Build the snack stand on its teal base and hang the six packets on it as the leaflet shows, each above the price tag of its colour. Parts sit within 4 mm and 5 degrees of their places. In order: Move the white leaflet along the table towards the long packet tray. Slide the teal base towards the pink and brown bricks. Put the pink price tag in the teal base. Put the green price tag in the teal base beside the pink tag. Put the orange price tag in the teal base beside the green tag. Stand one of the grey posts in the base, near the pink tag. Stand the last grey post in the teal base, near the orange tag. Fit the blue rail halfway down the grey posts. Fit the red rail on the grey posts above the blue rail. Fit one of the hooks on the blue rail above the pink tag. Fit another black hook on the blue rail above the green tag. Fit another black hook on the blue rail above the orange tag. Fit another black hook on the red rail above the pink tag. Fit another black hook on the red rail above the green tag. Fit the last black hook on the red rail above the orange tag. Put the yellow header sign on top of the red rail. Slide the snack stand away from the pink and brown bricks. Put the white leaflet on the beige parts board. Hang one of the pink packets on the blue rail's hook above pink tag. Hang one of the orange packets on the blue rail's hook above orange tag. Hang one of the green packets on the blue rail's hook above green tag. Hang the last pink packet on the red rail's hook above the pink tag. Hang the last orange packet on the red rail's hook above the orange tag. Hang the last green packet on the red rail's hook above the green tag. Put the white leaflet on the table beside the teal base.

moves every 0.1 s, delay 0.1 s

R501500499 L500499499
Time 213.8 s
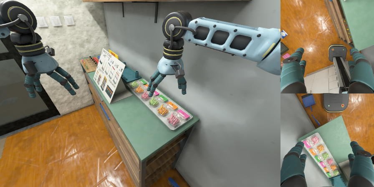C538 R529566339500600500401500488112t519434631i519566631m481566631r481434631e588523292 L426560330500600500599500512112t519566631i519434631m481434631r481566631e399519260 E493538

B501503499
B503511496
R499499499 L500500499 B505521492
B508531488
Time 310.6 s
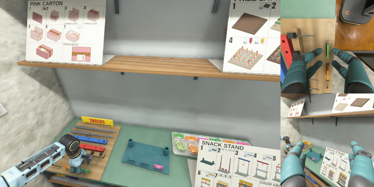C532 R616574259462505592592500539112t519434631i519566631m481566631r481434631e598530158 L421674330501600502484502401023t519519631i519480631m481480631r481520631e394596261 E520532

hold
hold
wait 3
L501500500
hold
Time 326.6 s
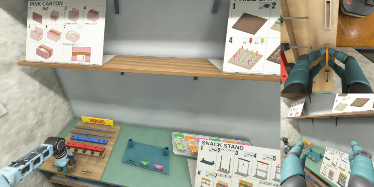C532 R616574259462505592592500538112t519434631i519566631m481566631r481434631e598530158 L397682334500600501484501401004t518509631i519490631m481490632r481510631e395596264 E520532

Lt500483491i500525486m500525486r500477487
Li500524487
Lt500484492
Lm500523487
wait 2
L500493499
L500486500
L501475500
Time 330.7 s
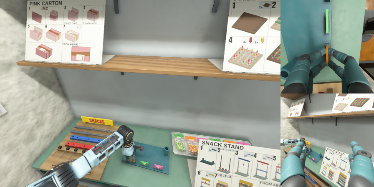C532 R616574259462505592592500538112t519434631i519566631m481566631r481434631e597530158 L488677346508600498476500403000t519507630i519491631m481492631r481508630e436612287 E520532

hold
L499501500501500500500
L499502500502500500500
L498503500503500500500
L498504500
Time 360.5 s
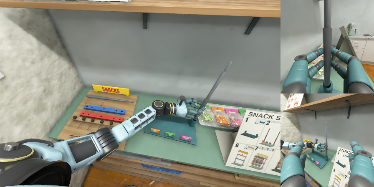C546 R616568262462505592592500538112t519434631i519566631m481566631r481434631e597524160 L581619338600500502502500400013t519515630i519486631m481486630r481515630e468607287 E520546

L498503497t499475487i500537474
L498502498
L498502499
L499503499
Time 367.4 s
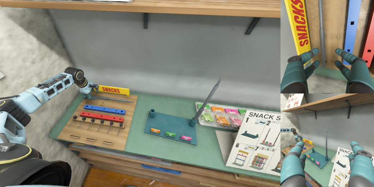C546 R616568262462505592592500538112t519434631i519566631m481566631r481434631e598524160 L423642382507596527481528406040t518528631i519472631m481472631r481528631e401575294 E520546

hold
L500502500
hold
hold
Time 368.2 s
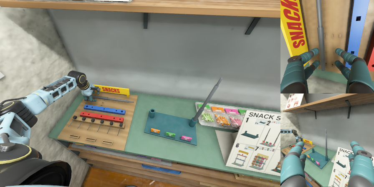C546 R616568262462505592592500538112t519434631i519566631m481566631r481434631e597524160 L422646383505596528481528406040t518528631i519472631m481472631r481528631e403577295 E520546

hold
hold
L501499499
L501499499
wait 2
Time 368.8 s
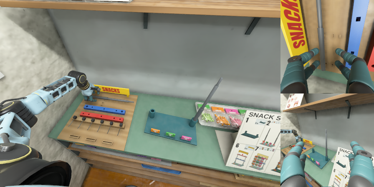C546 R616568262462505592592500538112t519434631i519566631m481566631r481434631e597524160 L422646383505596528481528406040t518528631i519472631m481472631r481528631e403577295 E520546

hold
Lt500485501i500484501m500484501r500492501
Lt500481497r500484496
Lt500480497i500484500m500484500r500484496
Lt500480493i500490499r500485495
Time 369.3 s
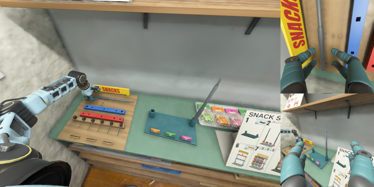C546 R616568262462505592592500538112t519434631i519566631m481566631r481434631e597524160 L422646383505596528481528406037t518514630i519460632m481460632r481520630e403577295 E520546

Lt500484495r500485494
Lr500487495
Lr500488495
Lr500489495
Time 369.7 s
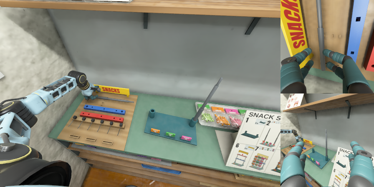C546 R616568262462505592592500538112t519434631i519566631m481566631r481434631e597524160 L422646383505596528481528406026t518496624i519453631m481455631r481503624e403577295 E520546

hold
hold
L501508503
L502516506
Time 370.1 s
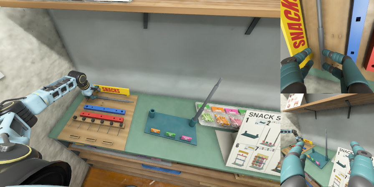C546 R616568262462505592592500538112t519434631i519566631m481566631r481434631e597524160 L422646383505596528481528406026t518495624i519453631m481455631r481495620e403577295 E520546

L503521507500499500500
L502521506
L501519503
L500516500501500500500
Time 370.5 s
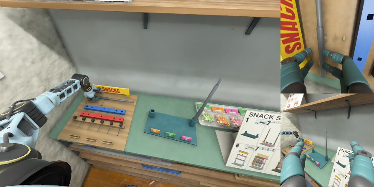C546 R616568262462505592592500538112t519434631i519566631m481566631r481434631e597524160 L423654386506596527482528406026t518495624i519453631m481455631r481494620e408581297 E520546

L500513499
L500511499
L500510499
L500509499
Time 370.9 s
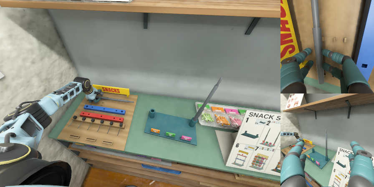C546 R616568262462505592592500538112t519434631i519566631m481566631r481434631e597524160 L423659386506596528482529406026t518495624i519453631m481455631r481494620e411583298 E520546

hold
hold
Lt500502501
Lt500503502
Lt501504502
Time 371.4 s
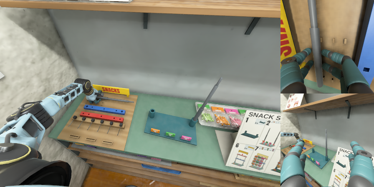C546 R616568262462505592592500538112t519434631i519566631m481566631r481434631e597524161 L423661386506596528482529406025t518494623i519453631m481455631r481494620e411584298 E520546

Lt501505503
Lt501506503
L500501499t500503502i500509500m500508500r500498499
Lt499499500i500513500m500513500
Lt499497498
Lt499495497r500499499
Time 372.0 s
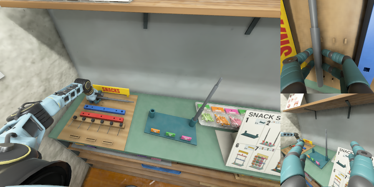C546 R616568262462505592592500538112t519434631i519566631m481566631r481434631e597524161 L423661386506596528482529406018t519494623i519460631m481461631r481493619e412584298 E520546

Lt499495497i500511500m500511499
Li500515499m500515498r500499498
Lt500497497i500516498m500516498
Lt501497498i500516498m500516498
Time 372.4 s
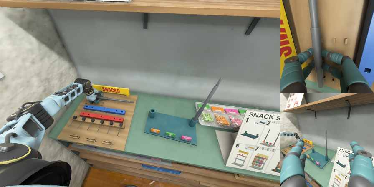C546 R616568262462505592592500538112t519434631i519566631m481566631r481434631e597524160 L423661386506596528482529406014t518492622i519462631m481464631r481493619e412584298 E520546

Lt502497498i500516498m500516498r500497498
Lt503496498i500516498m500516498r500496498
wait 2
L499493496
L499484494
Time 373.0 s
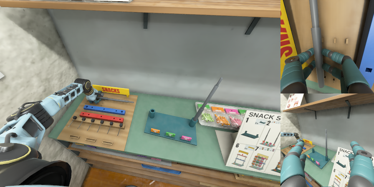C546 R616568262462505592592500538112t519434631i519566631m481566631r481434631e597524160 L423661386506596528481529406013t520493623i519464631m481465632r481494619e412584298 E520546

L498473490t497499499i500502499m500502499r500498499e479484492
L497464487t495497498i500503499m500502499r500495498
L497451485t494496497i500505499m500503498r500493496
L500440484500500498500t496494496i500508499m500507498r500491495
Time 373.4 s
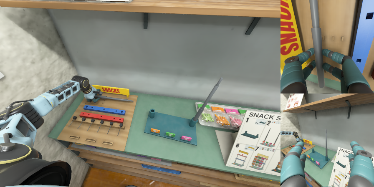C546 R616568261462505592592500538112t519434631i519566631m481566631r481434631e597524160 L423653383505596528482529406015t518494623i519463631m481464631r481495620e405579295 E520546

L512438482499499493500t499494496i500511499m500511498r500491495
L526443480498499486500t502494496i500513498m500515498r500492495
L543458479498498479500
L556472478498497473500
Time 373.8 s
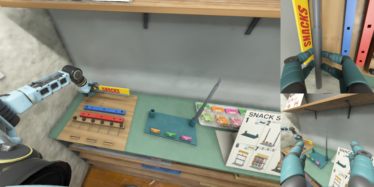C546 R616568262462505592592500538112t519434631i519566631m481566631r481434631e598524160 L427632377511595529485530406013t515492622i519463631m481462631r481491619e396569290 E520546

L563482478498497470500t503501501i500504500m500506501r500502500
L566486478498497469500t505501501i500507500m500510501r500504500
L566487478498497468500t506501501i500510500m500511501r500504500
L566487478498497468500t505499499i500513499m500513499
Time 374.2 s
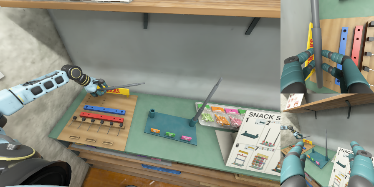C546 R616568262462505592592500538112t519434631i519566631m481566631r481434631e598524160 L449624370541587528498531405015t519494623i519463631m481464631r481494620e392566286 E520546

L566487478498496468500t502497498i500514498m500514498r500497497
L567487478498496468500t498494497m500512498r500492496e502513497
L567488478498496468500e506520499
L567489479499497468500
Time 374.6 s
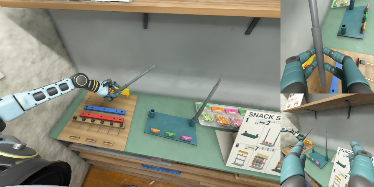C546 R616568262462505592592500538112t519434631i519566631m481566631r481434631e598524161 L473619362569566529514527405014t522495624i519466632m481468632r481498620e392568285 E520546

L567489479499497468500t495496496i500500499m500499498r500492497
L567489478499496468500t494494494m500499497r500491496
L567488478499496469500t494492493i500502499m500498498r500491496
L565490479499496470500t496492494i500507499m500503498r500491495
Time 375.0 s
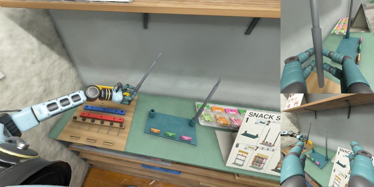C546 R616568262462505592592500538112t519434631i519566631m481566631r481434631e597524161 L498615355588536531526517405015t517493622i519462631m481463631r481493619e397581284 E520546

L558498481499496473500t500494497i500511499m500510499
L547507484499496477500t504497499i500515498m500515499r500498497
L530516490499497485500
L515520494
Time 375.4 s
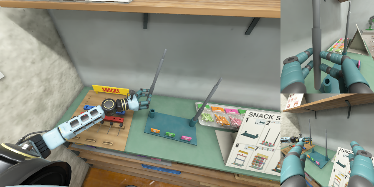C546 R616568262462505592592500538112t519434631i519566631m481566631r481434631e597524161 L520613348594506535534506406013t515490620i519461631m481460630r481489617e413604276 E520546

L504516498500499497500t503505504i500508500r500504502
Lt504506505i500512500r500505503
Lt504507505i500514499r500505502
L499499499500500500500t502503502i500514499r500501500
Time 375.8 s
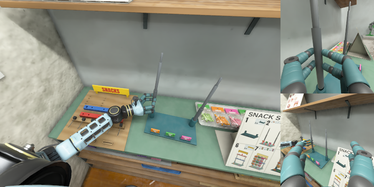C546 R616568262462505592592500538112t519434631i519566631m481566631r481434631e597524161 L524619347593499536536503407015t520495624i519464631m481465631r481495620e422611270 E520546

Lt499497498i500513499r500494497
Lt498493495i500510498r500489494
hold
hold
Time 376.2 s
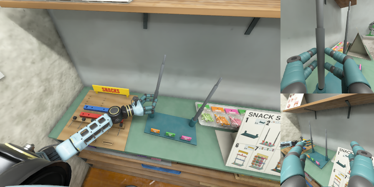C546 R616568262462505592592500538112t519434631i519566631m481566631r481434631e597524161 L524619347593499536536503407015t521499626i519468632m481468630r481498621e422611270 E520546

Li500497499m500509499r500493496
Lt500496498i500496499m500511499
L498500500m500511498r500495497
Lt500499499i500500499
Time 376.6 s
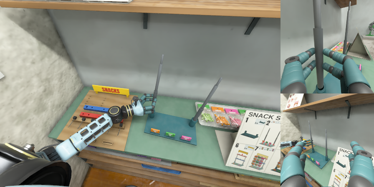C546 R616568262462505592592500538112t519434631i519566631m481566631r481434631e597524161 L524619347593499536536503407016t520495624i519463631m481465631r481495620e422611270 E520546

Li500504500
Li500508500
hold
hold
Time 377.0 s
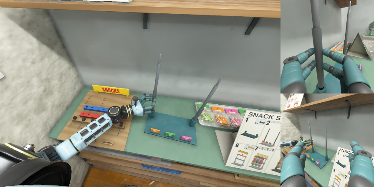C546 R616568262462505592592500538112t519434631i519566631m481566631r481434631e597524161 L524619347593499536536503407016t520495623i519463631m481465631r481494620e422611270 E520546

L499500500t500498499i500503500
L499503500500500499500i500504500
L498505500i500505500
L498505500t500497498i500507500
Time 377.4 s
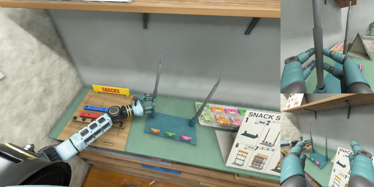C546 R616568262462505592592500538112t519434631i519566631m481566631r481434631e597524161 L524619347593499536536503407016t520496624i519464631m481465631r481494620e422612270 E520546

L499504500t499497498i500508500
L499503500i500509500e501500501
L499504499e501500501
L499505499e501501500
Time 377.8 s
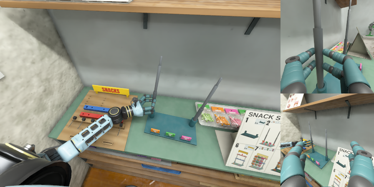C546 R616568262462505592592500538112t519434631i519566631m481566631r481434631e597524161 L523621348593498536536503407015t519496623i519465632m481465631r481494620e424612269 E520546

L499507499
L499499500
hold
hold
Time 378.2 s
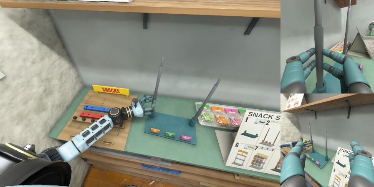C546 R616568262462505592592500538112t519434631i519566631m481566631r481434631e597524161 L524622348593498536536503407014t519496623i519465632m481465631r481495620e424612270 E520546

hold
hold
hold
L499499499500500499500
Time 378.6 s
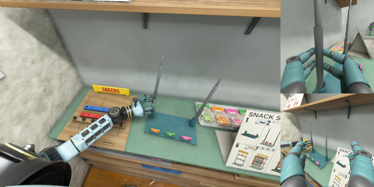C546 R616568262462505592592500538112t519434631i519566631m481566631r481434631e597524161 L523621348593499536536503407014t519496623i519465632m481465631r481495620e423612270 E520546

L498498500498500497500
L498498500497500495500
hold
L499501499
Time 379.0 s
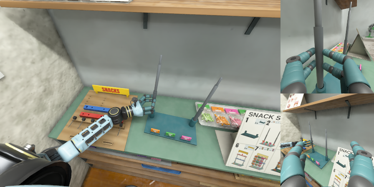C546 R616568262462505592592500538112t519434631i519566631m481566631r481434631e597524161 L523621348593496536536500407014t519496623i519465632m481465631r481495620e424613269 E520546

L499503499
L499505499
L499505499
L499506499
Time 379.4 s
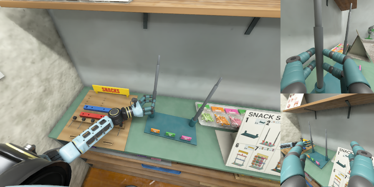C546 R616568262462505592592500538112t519434631i519566631m481566631r481434631e597524161 L523622348593495536536499407014t519496623i519465632m481465631r481495620e425613268 E520546

L499506499
L499505499
L499503500
hold
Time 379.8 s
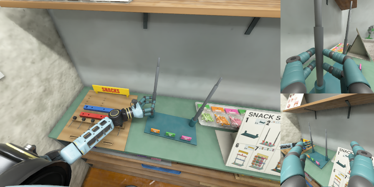C546 R616568262462505592592500538112t519434631i519566631m481566631r481434631e597524161 L523624347593495536536499407014t519496623i519465632m481465631r481495620e427614267 E520546

hold
hold
L499506499
L499513499
L499519499
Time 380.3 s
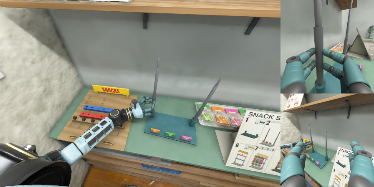C546 R616568262462505592592500538112t519434631i519566631m481566631r481434631e597524161 L523625348593495536536499407014t519496623i519465632m481465631r481495620e427614267 E520546

L499521499
L499520499
L499517500499500500500
L499513500
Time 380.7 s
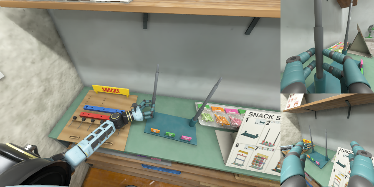C546 R616568262462505592592500538112t519434631i519566631m481566631r481434631e597524161 L523632347593495536536499407014t519496623i519465632m481465631r481495620e431616266 E520546

L499509500498500501500
L499505500
Li500501498
L499500500i500500498
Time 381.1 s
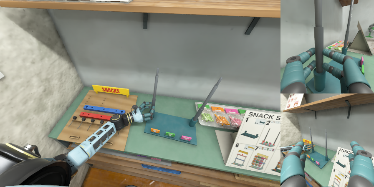C546 R616568262462505592592500538112t519434631i519566631m481566631r481434631e597524161 L523636348593496536536497407014t519496623i519466632m481465631r481495620e433616266 E520546

Li500499497
Li500502497
Lt500505503i500492499m500491500r500499500
Lt500509505i500486499m500484499
